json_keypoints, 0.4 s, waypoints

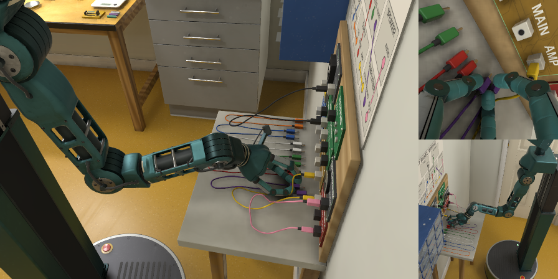R 598 45 20, 83 -17 -53, 9 -90 42, 16, tips 0 -17 153, 14 8 152, -14 8 152. Camera 447 -539 746, -6 72 -69, 100 3 -6
{"arm": {"points": [498.5, 65.4, 83.6, 596.5, 61.2, 12.2, 599.7, 28.8, 27.4], "thumb": [0.0, -16.6, 152.5], "index": [14.3, 8.2, 152.2], "middle": [-13.7, 7.9, 152.2]}}

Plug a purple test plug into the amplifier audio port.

{"arm": {"points": [499.4, 64.7, 78.4, 597.7, 58.0, 8.3, 600.3, 31.2, 20.8], "thumb": [0.0, -15.2, 152.5], "index": [10.2, 5.6, 152.1], "middle": [-12.6, 7.7, 152.1]}}
